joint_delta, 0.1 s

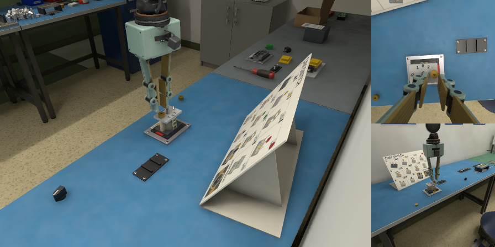R joints -31 34 98 0 48 73, 696 406 121, 0 0 -100, -66 -75 0, 24. Torso joints 46. Base. Camera 865 -277 553, -10 80 -59, 99 12 -1

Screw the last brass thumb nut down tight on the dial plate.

R485509470501521396513 B500500500
